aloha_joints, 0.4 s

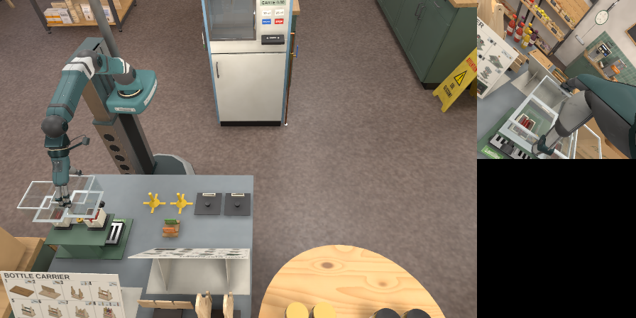R joints 84 41 57 45 0, 153 -716 1156, 0 0 -100, 11 -99 0, 96, tips 15 -19 119, 21 113 120, 5 111 123. Torso joints 664. Base. Camera 874 -1268 2067, -13 63 -76, 99 14 -5
[1.461, 0.719, 0.997, 0.778, 0.003, 1.00, 0.015, -0.019, 0.119, 0.021, 0.113, 0.120, 0.005, 0.111, 0.123, 0.664, 0.000, 0.000, 0.000]

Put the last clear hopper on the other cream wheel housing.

[1.464, 0.717, 0.997, 0.780, 0.001, 1.00, 0.014, -0.006, 0.123, 0.020, 0.101, 0.124, 0.005, 0.102, 0.124, 0.664, -0.016, 0.000, 0.016]
